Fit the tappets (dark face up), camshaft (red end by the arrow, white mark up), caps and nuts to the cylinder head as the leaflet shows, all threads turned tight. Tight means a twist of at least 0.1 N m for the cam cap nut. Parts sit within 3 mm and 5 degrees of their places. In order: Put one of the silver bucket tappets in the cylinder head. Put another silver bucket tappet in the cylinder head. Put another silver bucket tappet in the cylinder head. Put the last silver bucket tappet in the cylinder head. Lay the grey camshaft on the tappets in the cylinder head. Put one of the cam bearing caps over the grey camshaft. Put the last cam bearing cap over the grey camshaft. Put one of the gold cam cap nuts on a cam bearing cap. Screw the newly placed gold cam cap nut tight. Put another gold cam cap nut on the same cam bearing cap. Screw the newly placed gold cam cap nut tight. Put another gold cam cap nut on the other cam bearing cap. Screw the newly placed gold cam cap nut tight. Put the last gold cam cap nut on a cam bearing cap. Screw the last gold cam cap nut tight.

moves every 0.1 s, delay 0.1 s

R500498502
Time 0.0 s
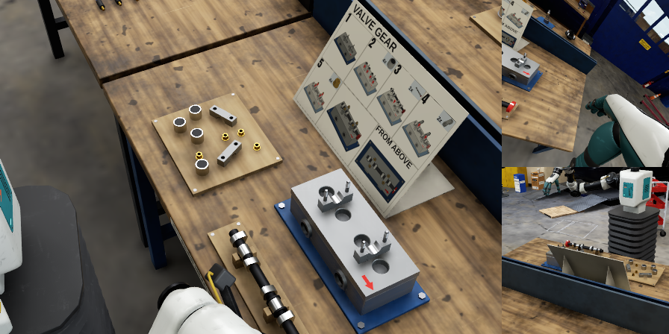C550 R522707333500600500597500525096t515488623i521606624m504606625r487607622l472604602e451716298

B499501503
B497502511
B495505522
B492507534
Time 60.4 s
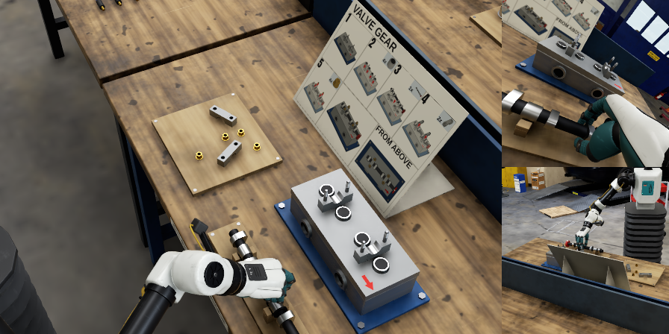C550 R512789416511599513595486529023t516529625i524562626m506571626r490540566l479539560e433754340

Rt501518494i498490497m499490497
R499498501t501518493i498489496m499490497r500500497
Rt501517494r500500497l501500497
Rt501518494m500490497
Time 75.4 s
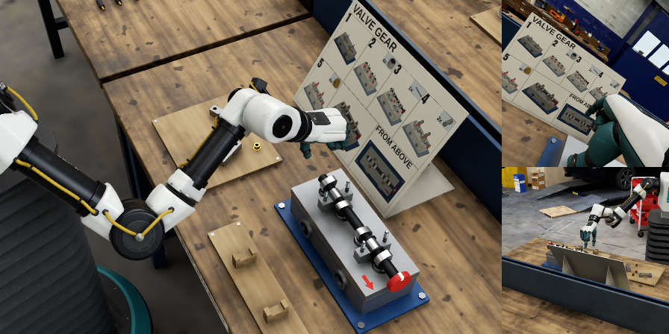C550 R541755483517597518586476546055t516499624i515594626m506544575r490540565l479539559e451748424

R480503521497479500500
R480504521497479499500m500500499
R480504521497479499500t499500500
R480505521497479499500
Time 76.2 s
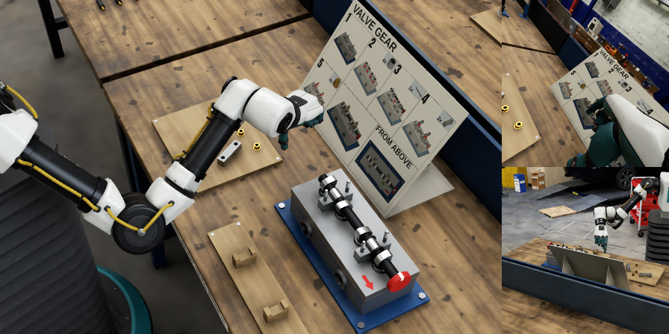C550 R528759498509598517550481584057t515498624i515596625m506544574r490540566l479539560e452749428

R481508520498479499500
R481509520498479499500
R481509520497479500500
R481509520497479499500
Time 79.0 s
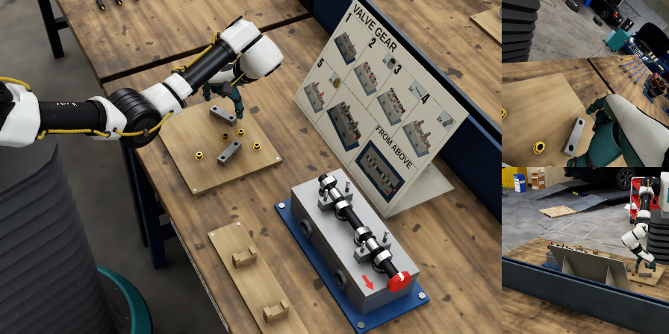C550 R487787541500600500420500560057t515498624i515596625m506544574r490540566l479539560e443742487

R499511500
R499511500
R499509500
hold
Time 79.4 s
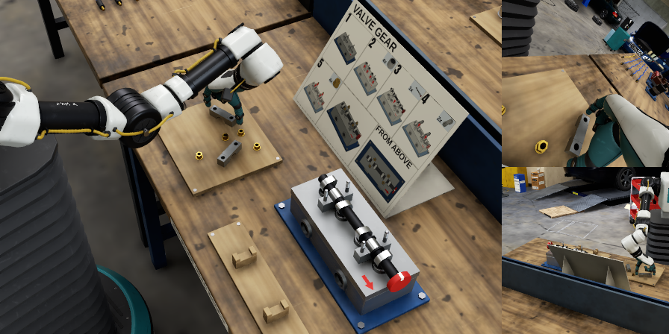C550 R487793541500600500420500561057t515498624i515596625m506544574r490540566l479539560e443742487

R498500500
hold
Rt500506500i500494500
hold
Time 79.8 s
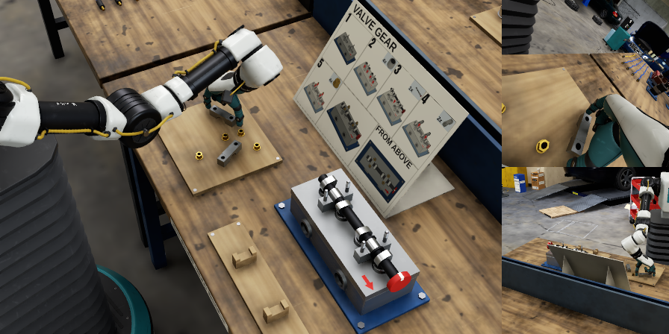C550 R487793541500600500420500561056t515499624i515595625m506544574r490540566l479539560e443742487

Rt500506500i500494500
Rt500506500i500494500
Rt500506500i500494500
Rt500502500i500498500
Rt500507501i500493501m500500499r500500499l500500499
Rt501512500i501488500m500500497r500500497l501500497
Rt501515500i501485500
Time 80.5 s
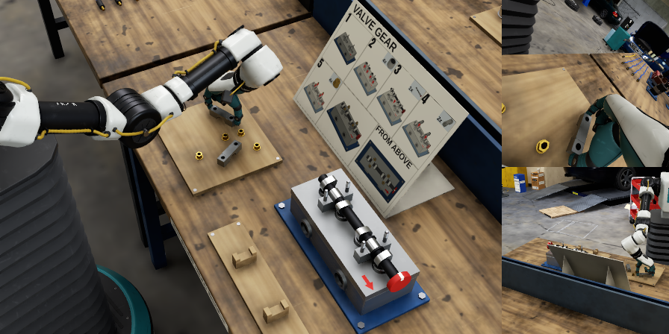C550 R487793541500600500420500561046t515505624i515588625m506544573r490540566l478539559e443742487

Rm500500497r500500497
Rm500500497r500500497l501500497
Rm500500497r500500497
Rm500500497r500500497
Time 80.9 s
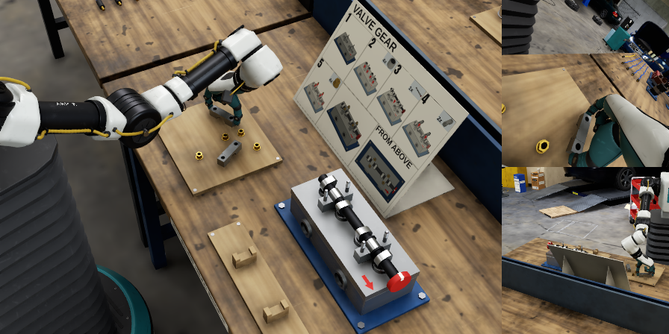C550 R487793541500600500420500561045t515506624i515587625m506544569r490540561l479539555e443742487

Rm500500497r500500497l500500498
hold
R499497500m500500497r500501497l500500498
R499490499
R500481498500502499500
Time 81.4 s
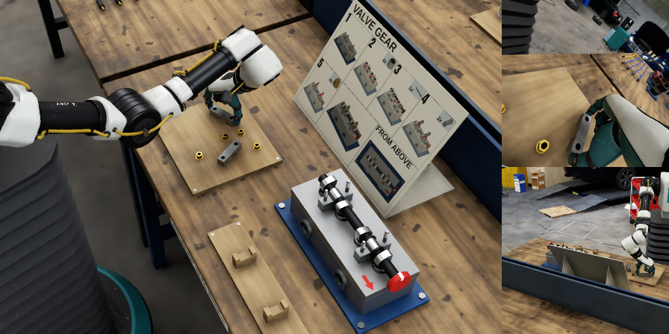C550 R487793541500600500420500561045t515506624i515587625m506544565r491540558l479539553e443742487

R504473493500505499500t500514500m500501498r499501499l500501499
R508470486500509500500
R514472479500514500500
R517476475500518500500r500502499l500501499
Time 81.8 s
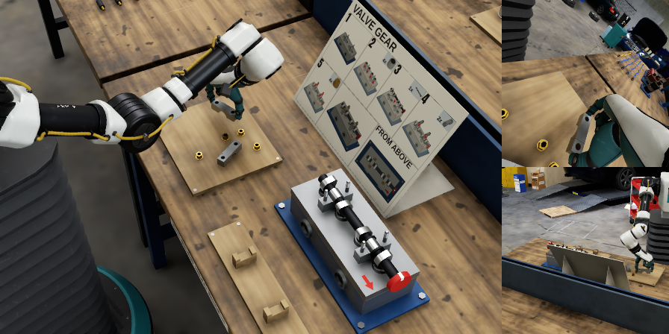C550 R490784538500600500426500567046t515506625i515587625m506545563r490541557l479540552e444745482

R520480472500521500500
R520481471500521500500
R520482471500521500500
R519482471500521500500
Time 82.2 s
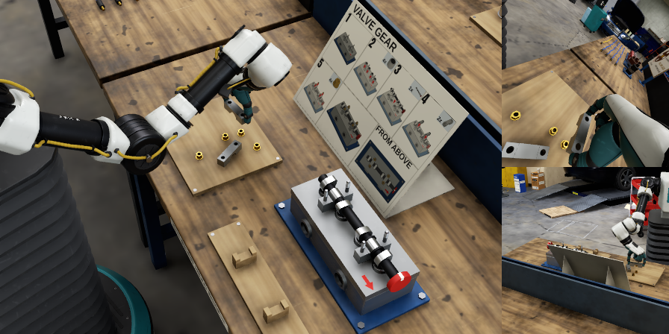C550 R498776527501600500446500584046t515506625i515587625m506545563r490543556l478541551e448749470

R520482472501521500500
R520482472500520500500
R520482472500520500500
R520482471500521500500
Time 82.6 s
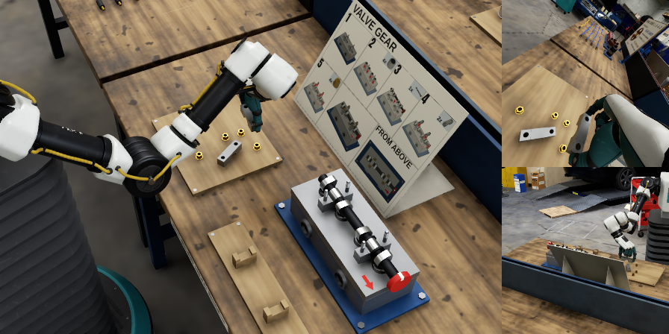C550 R506770516500600500471500596046t515506625i515587625m506545563r490543556l478541551e452749457

R520482471500521500500
R520482471500520500500
R520481472500520500500
R520482471500521500500
